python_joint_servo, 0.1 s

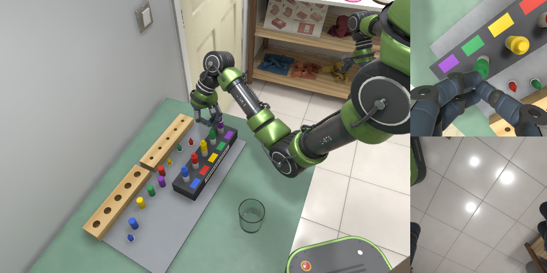R joints -3 55 20 2 -115 3, 660 -186 82, 0 0 -100, 100 0 0, 126, tips 0 -75 146, 12 74 147, -12 74 147. L joints 24 20 97 -34 -104 -121, 511 464 162, -4 -11 -99, -11 99 -10, 0, tips 0 5 145, 12 -5 146, -12 -4 146. Torso joints 675. Base. Camera -204 572 935, 64 -8 -76, -20 -98 -8
right.servo_j([-0.053, 0.957, 0.354, 0.037, -2.007, 0.056])
right.gripper.move(0.126)
right.move_thumb(0.000, -0.075, 0.146)
right.move_index(0.012, 0.074, 0.147)
right.move_middle(-0.012, 0.074, 0.147)
left.servo_j([0.419, 0.342, 1.687, -0.596, -1.816, -2.114])
left.gripper.move(0.000)
left.move_thumb(0.000, 0.005, 0.145)
left.move_index(0.012, -0.005, 0.146)
left.move_middle(-0.012, -0.004, 0.146)
torso.move(0.675)
base.move(0.000, 0.000, 0.000)

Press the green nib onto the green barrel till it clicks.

right.servo_j([-0.053, 0.958, 0.352, 0.037, -2.006, 0.056])
left.servo_j([0.430, 0.365, 1.660, -0.617, -1.829, -2.084])
left.gripper.move(0.012)
left.move_thumb(0.000, 0.018, 0.145)
left.move_index(0.012, -0.017, 0.146)
left.move_middle(-0.012, -0.016, 0.146)
